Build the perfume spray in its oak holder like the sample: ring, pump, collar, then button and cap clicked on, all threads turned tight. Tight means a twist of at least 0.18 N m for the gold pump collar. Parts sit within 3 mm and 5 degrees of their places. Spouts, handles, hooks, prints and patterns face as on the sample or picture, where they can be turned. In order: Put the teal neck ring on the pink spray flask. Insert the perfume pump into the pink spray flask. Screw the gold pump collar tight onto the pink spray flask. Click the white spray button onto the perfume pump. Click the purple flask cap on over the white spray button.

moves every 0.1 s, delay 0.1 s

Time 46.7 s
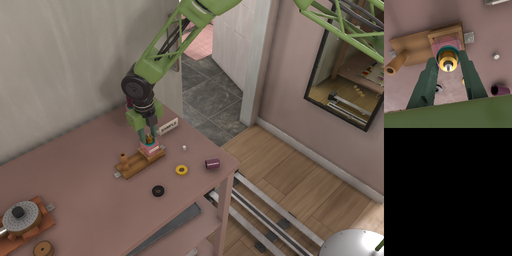C544 R461687435500600500568500573035e536538418

R500500500500470500500
R500500500500486500500
hold
hold
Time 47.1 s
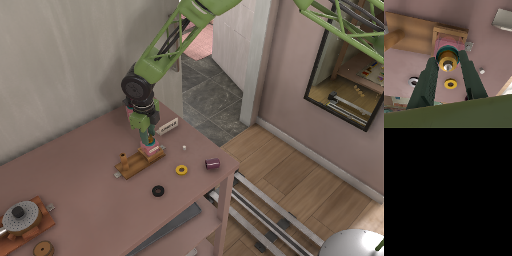C544 R461687435500600500538500592035e536538418

R500500500500500500465
hold
hold
hold
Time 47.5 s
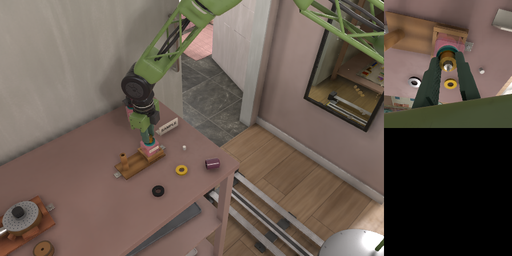C544 R461687435500600500538500593025e536538418

hold
hold
R500500500500509500500
R500500500500526500500
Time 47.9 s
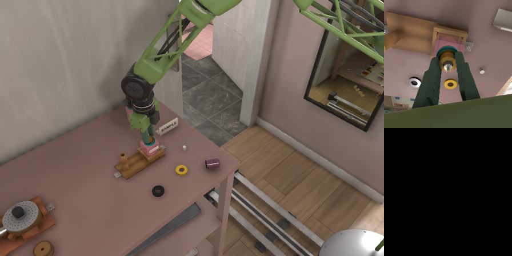C544 R461687435500600500540500592024e536538418

R500500500500537500500
R500500500500539500500
R500500500500539500500
R500500500500540500500
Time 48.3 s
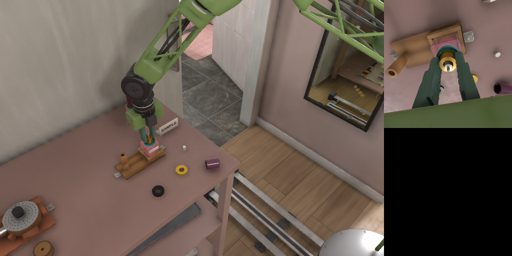C544 R461687435500600500581500558024e536538418

R500500500500540500500
R500500500500540500500
R500500500500540500500
R500500500500540500500
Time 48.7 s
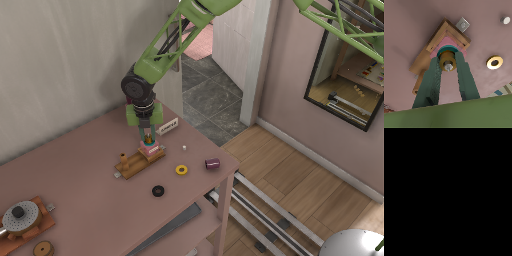C544 R461687435500600500600500501024e536538418

R500500500500540500500
R500500500500540500500
R500500500500540500500
R500500500500540500500
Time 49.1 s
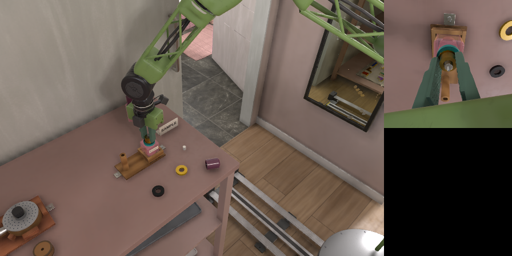C544 R461687435500600500582500443024e536538418

R500500500500539500500
R500500500500539500500
R499500500500540500500
R499500500500540500500
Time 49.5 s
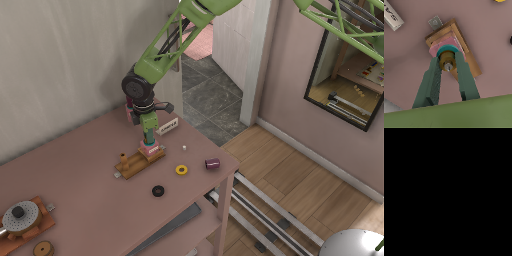C544 R461687435500600500535500406024e536538418

R500500500501540500500
R500500500501540500500
R500500500500540500500
R500500500500540500500
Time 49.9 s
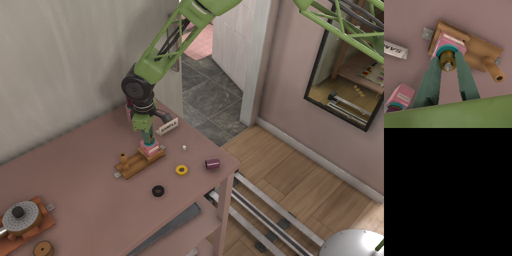C544 R461687435500600500475500403024e536538418

R500500500500540500500
R500500500500540500500
R500500500500539500500
R500500500500539499500
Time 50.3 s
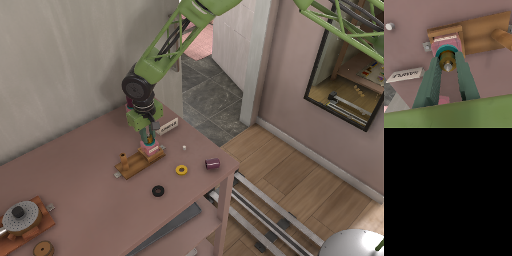C544 R461687435500600500424500436024e536538418

R500500500500540499500
R500500500500540500500
R500500500500540500500
R500500500500540500500
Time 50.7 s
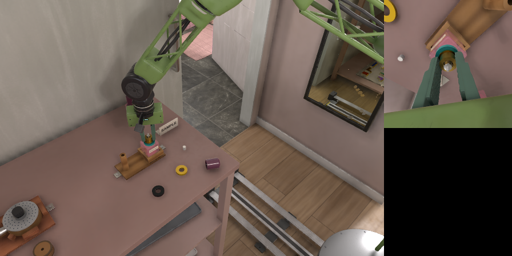C544 R461687435500600500400500491024e536538418

R500500500500540500500
R500500500500540500500
R500500500500540500500
R501500500500540500500
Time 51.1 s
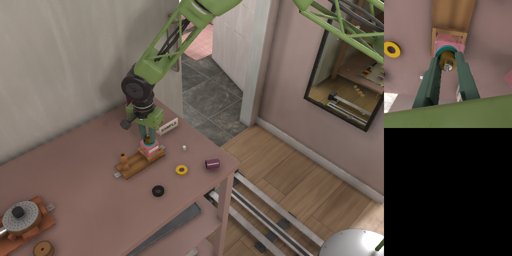C544 R461687435500600500413500550024e536538418

R501500500500540500500
R500500500500539500500
R500500500500539500500
R500500500500540500500
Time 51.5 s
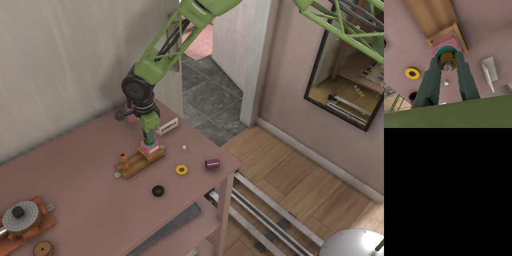C544 R461688435500600500457500590024e536538418

R500500500499540500500
R500500500499531500500
R500500500500515500500
hold
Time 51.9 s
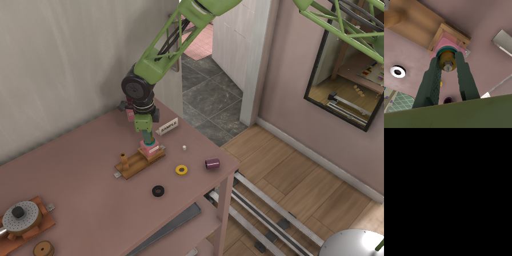C544 R461688435500600500506500600024e536538418

hold
hold
R500500500500499500510
hold
hold
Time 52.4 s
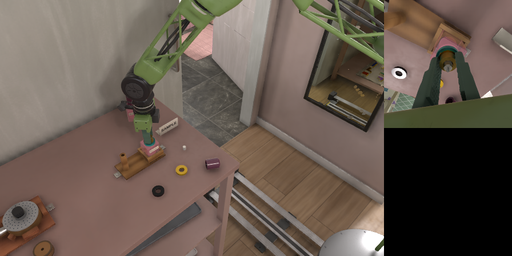C544 R461688435500600500507500600027e536538418

hold
R500500500500491500500
R500500500500475500500
R500500500500464500500
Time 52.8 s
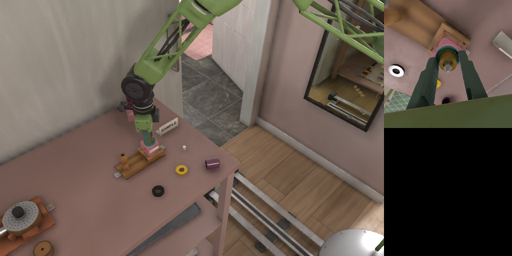C544 R461688435500600500496500600034e536538418

R500500500500460500500
R500500500500460500500
R500500500500460500500
R500500500500460500500
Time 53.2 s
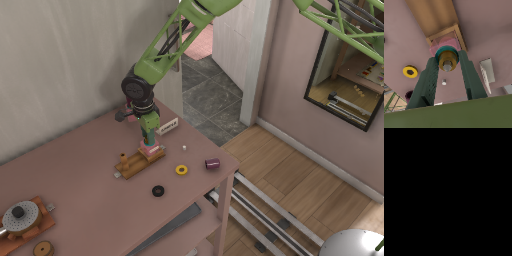C544 R461688435500600500440500580034e536538418

R500500500500460500500
R500500500500460500500
R500500500500460500500
R500500500500461499500
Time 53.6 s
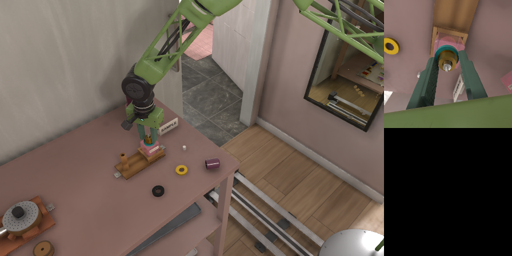C544 R461688435500600500405500530034e536538418

R500500500500461499500
R500500500499460500500
R500500500499460500500
R500500500500460500500
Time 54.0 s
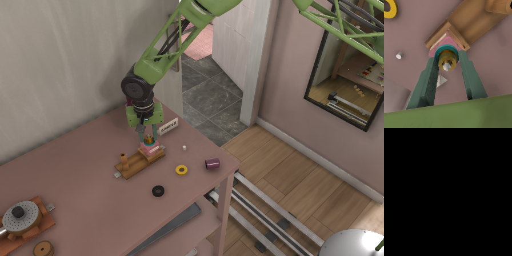C544 R461687435500600500404500470034e536538418

R500500500500460500500
R500499500500460500500
R500500500500460500500
R500501500500460500500
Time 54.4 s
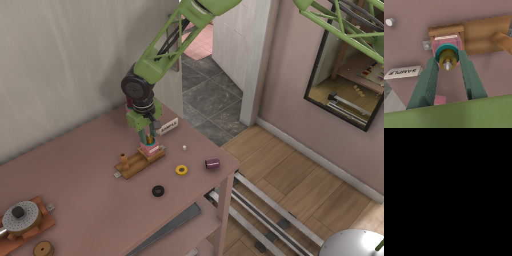C544 R461687435500600500439500421034e536538418

R500500500500460500500
R500499500500460500500
R500500500500460500500
R500501500500460500500
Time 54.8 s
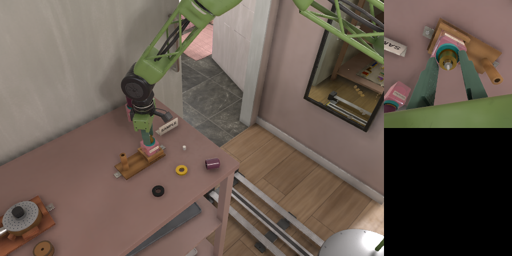C544 R461687435500600500496500400034e536538418

R500500500500461500500
R500500500500461500500
R500500500500460500500
R500500500500460500500
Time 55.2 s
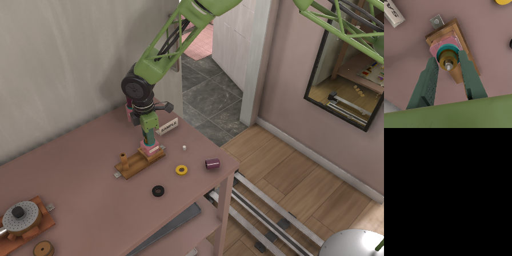C544 R461687435500600500554500416034e536538418

R500500500500460500500
R500500500500460500500
R500500500500461500500
R500500500500474500500
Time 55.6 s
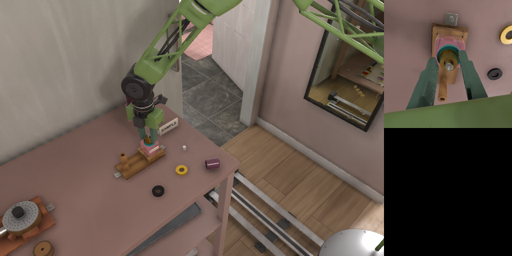C544 R461688435500600500592500462034e536538418

R500500500500490500500
hold
R500500500500500500466
hold
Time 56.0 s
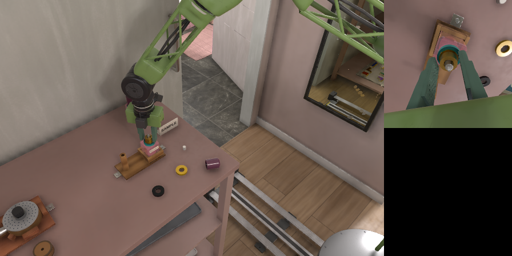C544 R461687435500600500597500478034e536538418

hold
hold
R500500500500501500500
R500500500500514500500
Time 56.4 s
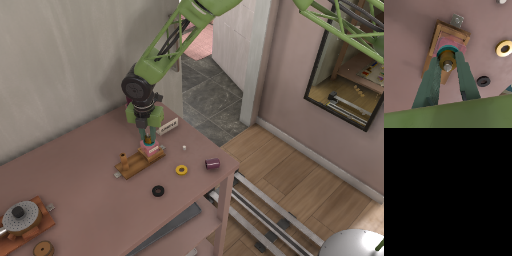C544 R461688435500600500597500477025e536538418

R500500500500530500500
R500500500500538500500
R500500500499540500500
R500500500499540500500
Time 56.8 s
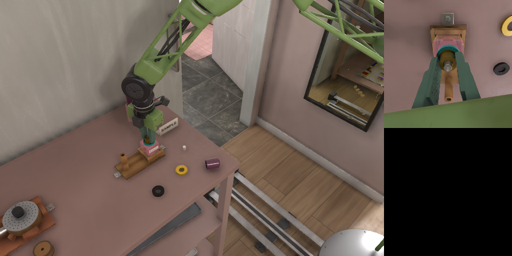C544 R461688435500600500578500437025e536538418

R500500500500540500500
R500500500500540500500
R500500500500540500500
R500500500500540500500
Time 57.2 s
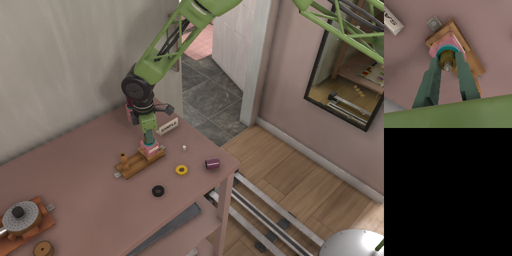C544 R461688435500600500527500404025e536538418

R500500500500540500500
R500500500500540500500
R500500500500540500500
R500500500500541500500
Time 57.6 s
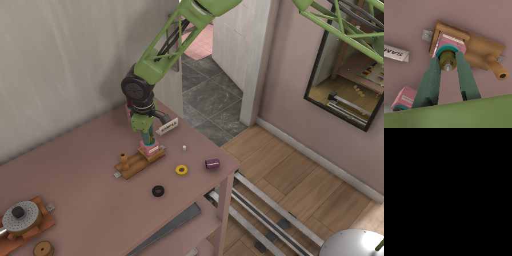C544 R461688435500600500468500405025e536538418

R500500500500541500500
R500500500500541500500
R500500501501542500500
R500500500501542500500
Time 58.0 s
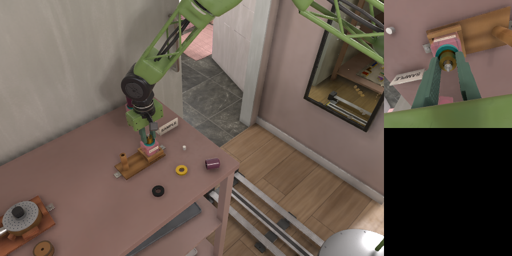C544 R461688435500600500419500441025e536539418

R500500500500541500500
R500500500500539500500
R500500500500526500500
R500500500500511500500
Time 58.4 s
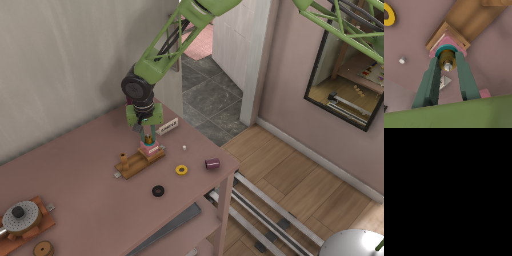C544 R461688435500600500400500494025e536538418

hold
hold
R500500500500517500500
R500500500500534500500
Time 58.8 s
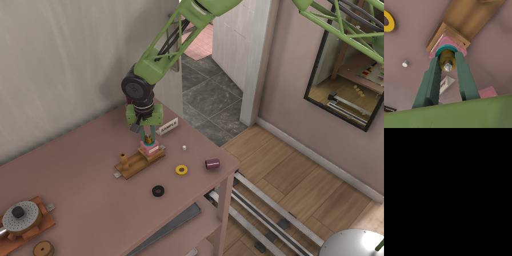C544 R461688435500600500400500501024e536538418

R500500500500541500500
R500500500500541500500
R500500500500533500500
R500500500500517500500
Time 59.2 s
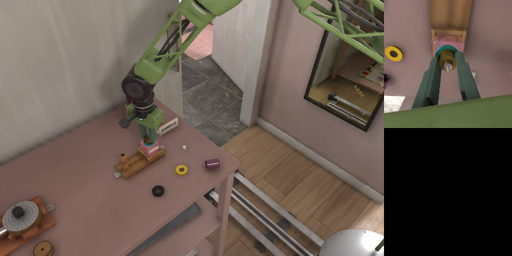C544 R461688435500600500417500555025e536538418

hold
hold
R500500500500502500514
hold
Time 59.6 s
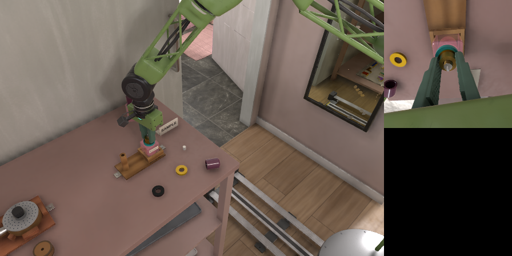C544 R461688435500600500421500562024e536538418

hold
hold
hold
hold
R500486500
